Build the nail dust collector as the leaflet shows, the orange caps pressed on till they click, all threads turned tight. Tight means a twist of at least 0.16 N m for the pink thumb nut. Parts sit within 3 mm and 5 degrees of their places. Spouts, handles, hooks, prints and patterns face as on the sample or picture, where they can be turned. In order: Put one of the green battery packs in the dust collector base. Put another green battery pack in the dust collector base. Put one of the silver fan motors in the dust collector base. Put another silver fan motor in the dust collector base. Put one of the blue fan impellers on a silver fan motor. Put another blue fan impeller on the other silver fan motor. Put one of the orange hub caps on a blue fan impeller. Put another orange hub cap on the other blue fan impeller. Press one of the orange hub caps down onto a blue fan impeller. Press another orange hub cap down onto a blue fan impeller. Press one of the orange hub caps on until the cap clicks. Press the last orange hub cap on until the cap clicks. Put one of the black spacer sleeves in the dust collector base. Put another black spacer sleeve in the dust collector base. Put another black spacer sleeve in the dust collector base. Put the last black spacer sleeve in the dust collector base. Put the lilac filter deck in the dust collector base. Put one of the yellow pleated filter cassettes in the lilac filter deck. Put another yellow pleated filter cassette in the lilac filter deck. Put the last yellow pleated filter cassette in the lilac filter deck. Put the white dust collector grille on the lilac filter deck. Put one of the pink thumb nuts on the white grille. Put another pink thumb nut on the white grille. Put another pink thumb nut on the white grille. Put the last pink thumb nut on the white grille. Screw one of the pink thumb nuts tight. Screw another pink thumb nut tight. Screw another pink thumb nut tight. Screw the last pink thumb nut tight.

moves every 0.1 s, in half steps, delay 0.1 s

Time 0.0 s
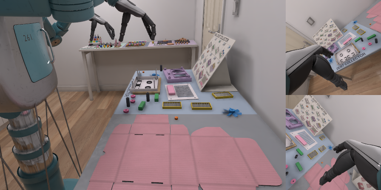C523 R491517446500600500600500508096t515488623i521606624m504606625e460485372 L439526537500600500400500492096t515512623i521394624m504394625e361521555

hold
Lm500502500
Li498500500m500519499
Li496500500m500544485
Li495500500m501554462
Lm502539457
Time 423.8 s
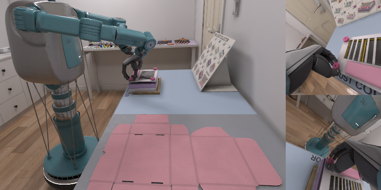C523 R477577511500600500408500540022t515528624i524565625m506565625e442510473 L483577561500600499431499428020t515471624i524436625m506436625e455514613

Rt502518494i499494498m500493497
R500502500500502500500t502521492i499491497m499491496 L502500501501502498500t502485495i499508498m500505498
R499500502500528500500t502522492i499491497m499491496 L502500501501530498500t503483495i499509498m499506498
R499500502500564500500t503522492e485496434 L502500501500564500500t503480493i499510497m499507497e501474548
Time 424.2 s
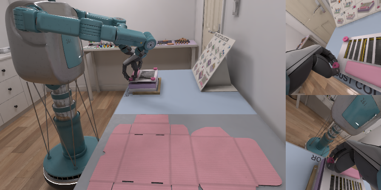C523 R477577511500600500410500543017t515531623i524564624m506563624e442510473 L483578561500600500429500430017t514469624i523436625m507437624e455514613

R499500502500590500500 L502500501500590500500t503479492i499511496
R499500502502602501500 L502500501500604500500t503480493i499510497m500506498
R499500502502604501500e454490400 L502500501500608500500t502481494i498509497e484464585
R499500502502600501500 L502500501500604500500t502482494m500505498
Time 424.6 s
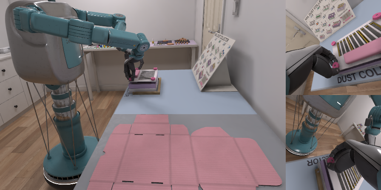C523 R477577511500600499454501589017t515531623i524564624m506563624e437510456 L483578561500600500401500487017t515469624i524437625m506438624e454509626

R499500502502592501500 L500500500500596500500i498508497
R499500502501584498500e468468449 L500500500498590499500t502483495e481466552
R502500501500576500500 L500500500498582499500
R502500501500570500500 L500500500499574502500t502481494i499510498m500506498
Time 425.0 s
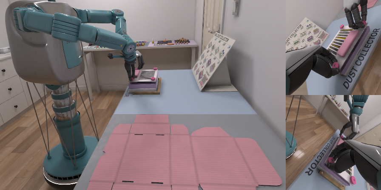C523 R477577511500600499517501598017t515531623i524564624m506563624e429505441 L483578561500600501415500553017t515469624i523436625m506438624e450502639

R502500501500562500500 L500500500499566502500i499510497
R500500500503556499500 L500500500500558500500t502482494
R499500502502550501500 L498500499500552500500t501486495i499509497m500505498e508460479
R501500503500546500500 L500500500500546500500t501491497i499506498m500502499e507472481
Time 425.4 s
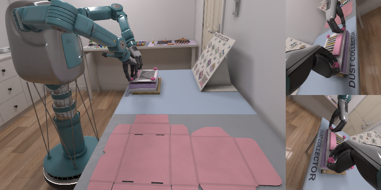C523 R477577511500600500557500582016t515532623i524564624m506563624e428496439 L483578561500600501447499585017t515468624i524436625m506437624e450493640

R502500501500544500500 L501500498498542499500e502504497
R502500501500548500500 L501500498500544500500t501490497m500503499e495548516
R502500501500556500500 L500500500500552500500t501486496i499507498m500504499
R502500501500564500500 L500500500500562500500t501479493i499510497m500506497
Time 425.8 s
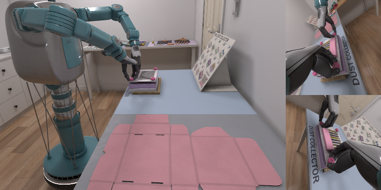C523 R477577511500600500581500558016t515532623i524564624m506563624e426499438 L483578561500600501477499597018t515470624i523436625m506438624e450494640

R502500501500574500500 L500498500500570500500t502477492i499512497m500507497
R503500499498584499500 L498498499500580500500
R503500499498592499500e532534551 L498500499500588500500i498513496m500508497
R503500499499598502500 L498500499500594500500t501481493i498512496m500507497
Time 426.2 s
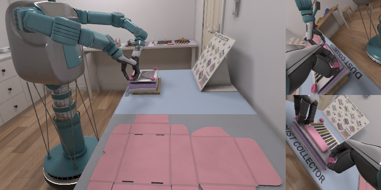C523 R477577512500600500600500507016t515532623i524564624m506563624e428508441 L483578561500600501530499595016t515468624i525436625m506438624e451506637

R503500499499604502500e540532580 L498500499500600500500t501484495i498509497m500506498e524514402
R503500499497606501500 L498500499500602500500t501486496i498508498m500505499
R501500498497600501500e530532580 L498500499501598498500t501487497m500504499
R501498498497578501500t501512497i499495499m500495499e523514564 L498500499503578499500t500493498i499504499m500502499
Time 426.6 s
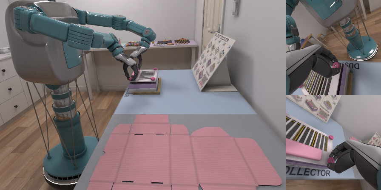C523 R477577512500600501579500439016t515532623i524564624m505563624e435515456 L483578561500600499585501553017t515469624i524437625m506438624e455510618

R501498498497544501500t500501500i500499500m500499500e514496537 L500500500503544499500t500499500i501500500m500500499
R499498497497518501500t500499500i500501500m500501500 L499498502503516499500t500500499i501499500m500499500
R499496497t501499500i500502500m500501500e507484504 L499496502t500501500i500498500m500498500
R499494497499486502500t501499500i500502500m500502500e504476490 L500494500501486498500i500498500m500497500
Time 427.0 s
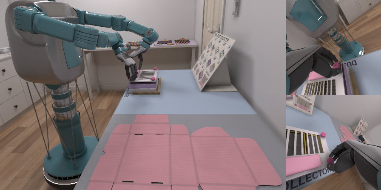C523 R477577512500600500559500419020t514529624i524565625m506564624e439516464 L483577561500600499596500528020t515472624i525436625m506437624e456510606

R500494500500454500500i500502500m500502500 L500496500501454498500t500501500i500497500m500497500
R498498499500424500500t501499500i500501500 L500498500500426500500t500502499i500497500e495494582
R498500499500408500500t500500499i500499500 L501500503500408500500
R500500500502402501500 L501500503500402500500m500499500
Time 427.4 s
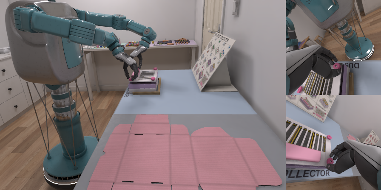C523 R477576512501600500585499448024t515528624i524567625m506566625e438511458 L483577561501600500579499561026t515474624i525432625m506434624e456509616

R500500500502402501500 L499498502499404502500t500501500m500499500e476484594
R498500499500406500500 L500500500499408502500t500501501m500498501
R501500498500412500500t500498500i500501500m500501500 L501500498500414500500m500497501
R501500498502418501500t500497501i500503500m500502500e476468463 L500502500498420499500m500497501e485460543
